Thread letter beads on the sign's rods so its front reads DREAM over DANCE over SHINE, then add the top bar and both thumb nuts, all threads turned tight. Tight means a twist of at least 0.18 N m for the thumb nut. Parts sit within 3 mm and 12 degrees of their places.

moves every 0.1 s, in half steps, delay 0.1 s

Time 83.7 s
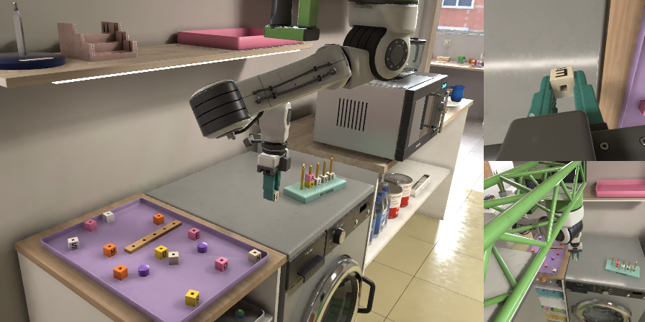C521 R526627526500600500449500414023e488551455

R568482583500510500500
R574482579502510499500e495544624
R577484577502510499500e506544627
R574484579500510500500
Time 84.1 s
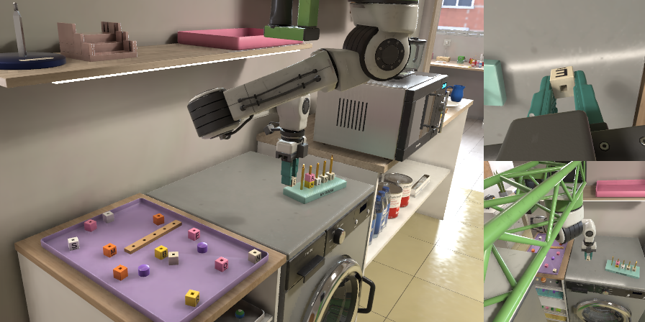C521 R541624543500600500443500418023e486560482

R570482582500510500500
R566484586500510500500
R565486589500510500500
R560488592503510501500
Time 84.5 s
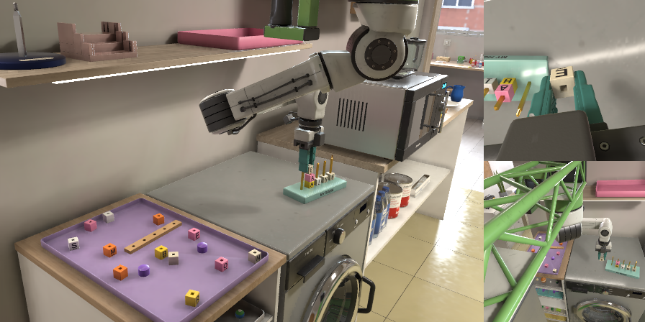C521 R557620564500600499436499423023e491564510

R558490593503512501500
R558494593502510499500
R558496593502510499500
R557498594502510499500
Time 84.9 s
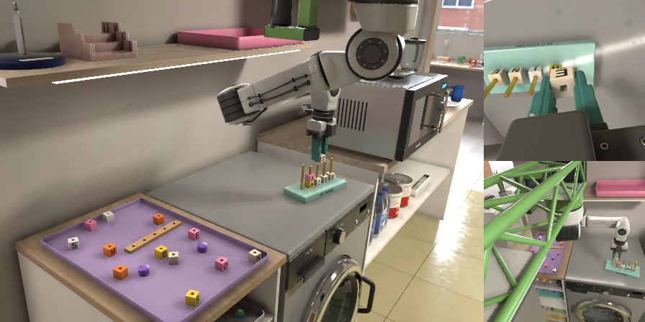C521 R568619581500600499431500428023e501564532

R555500595502510499500
R553500592502510499500
R550500582503510501500
R538500563
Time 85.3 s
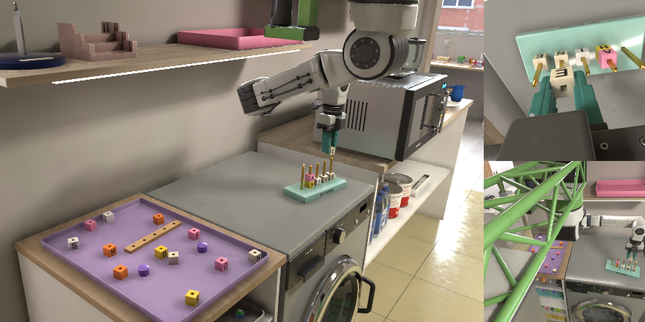C521 R579619600500600499426500433023e515562549

R524500544503504501500
R509498523
hold
R498500501500500500500
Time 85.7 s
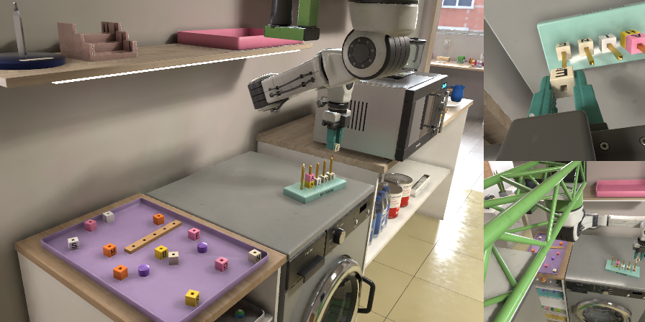C521 R583619606500600500425500434023e519561553

hold
hold
hold
R497504502
R495510503498502501500
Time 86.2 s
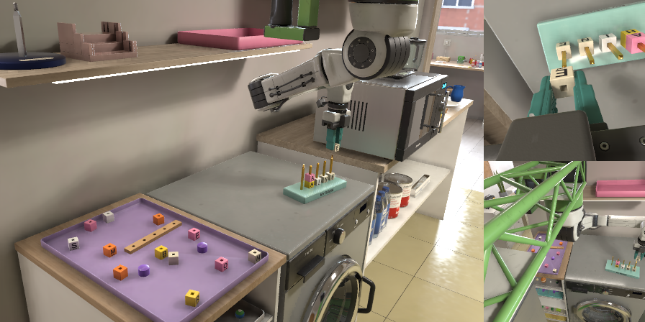C521 R582619606500600500425500434023e519561553

R495514503
R498514504
R499518503
R500522500
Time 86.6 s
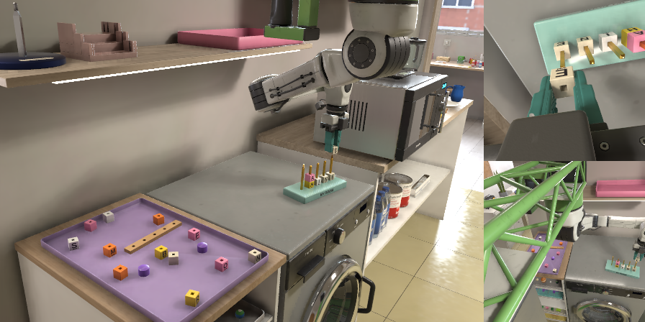C521 R582623607499600499424499435023e520562553

R500524500e501506497
R500524500e501506497
R500526500e502508496
R502528499
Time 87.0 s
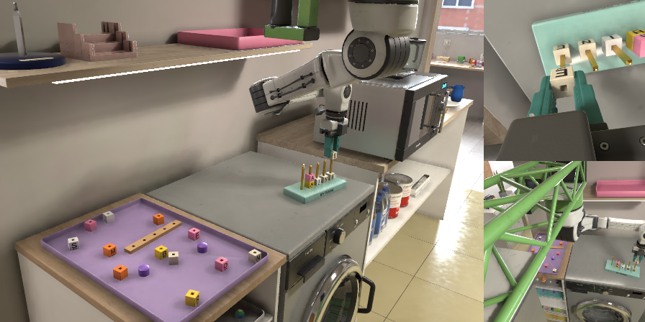C521 R582629607500600499424499435023e520564552

R500532500
R500538500
R500542500
R499540498
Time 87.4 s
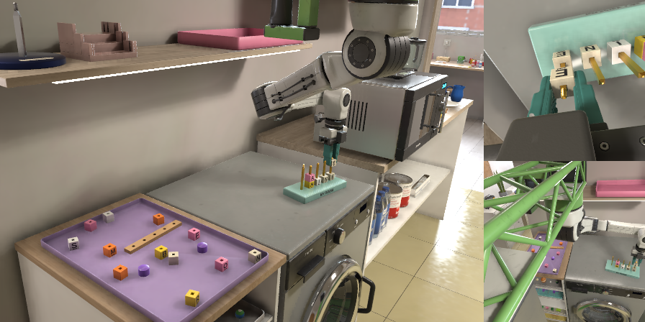C521 R582636607499600499424499435023e522567551

R500530500
R500520500500500500510
R500510500
hold
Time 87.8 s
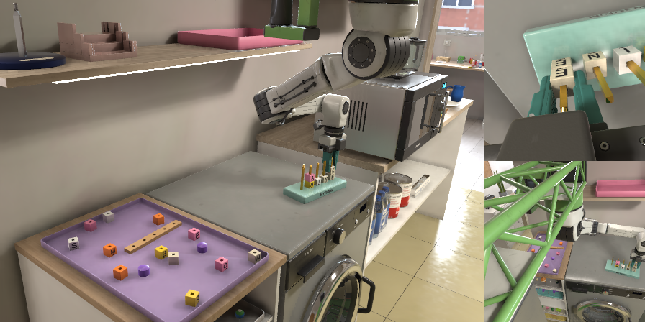C521 R581641607500600499424499435027e523570550

hold
hold
hold
R500480500
R500458500
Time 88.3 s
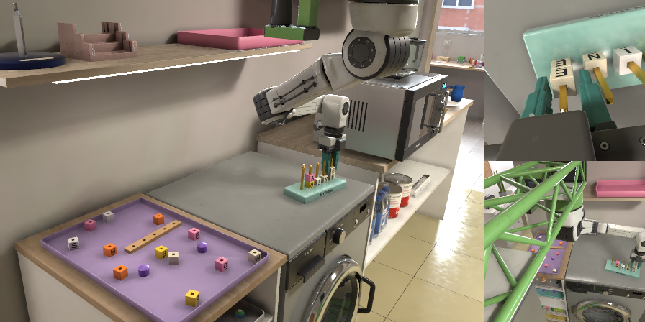C521 R582640607500600499424499435033e523569550

R500430500
R499412494500498500500
R483416468500486500500e462468490
R467438441500476500500e446482465
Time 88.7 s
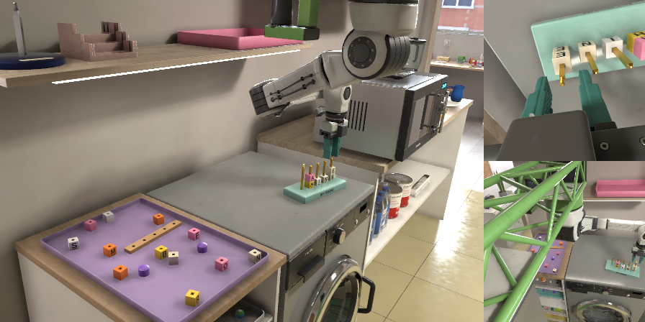C521 R580624604500600500427500432033e518563551

R452468417500468500500
R447490404500464500500
R445502398498462501500
R444504396497462499500
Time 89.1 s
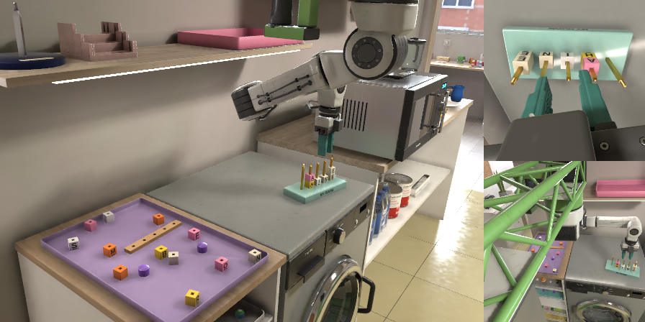C521 R570619585500600501446500416033e505566535

R443506397497462499500
R443510397500460500500
R445514398498462501500e461516381
R444516399498462501500e467510375
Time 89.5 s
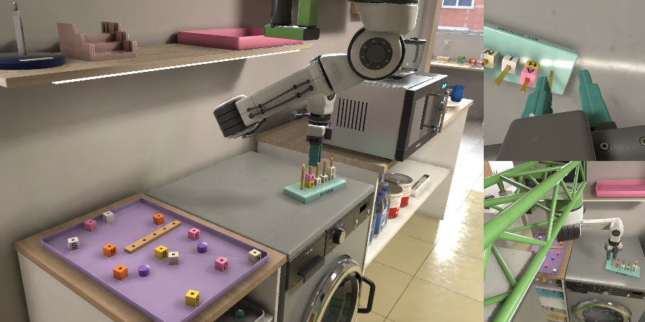C521 R558621564500600500471500404033e495571510

R443520401498462501500e473506367
R441522402499462498500
R436522405497462499500
R429522410498462501500
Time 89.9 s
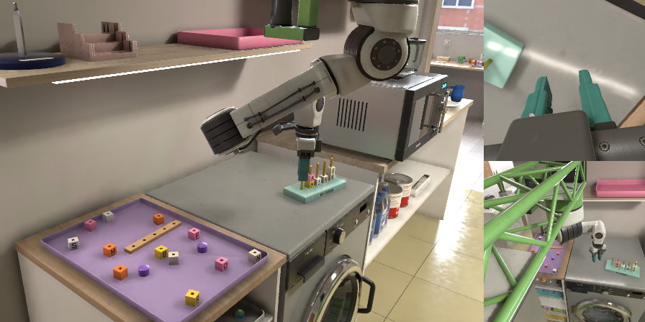C521 R545626544500600500498500400033e491571480

R427522413498462501500
R425522414500462500500
R429520412500462500500
R433520407500462500500e548466366
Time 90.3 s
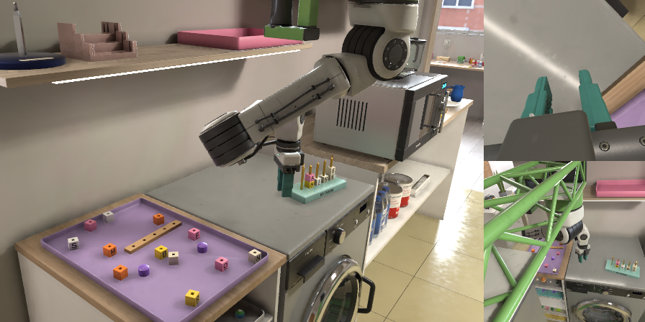C521 R529630525500600500526500403033e496564450

R441520402500464500500e562466370
R449520400500464500500
R456518396500462500500
R460520395500462500500
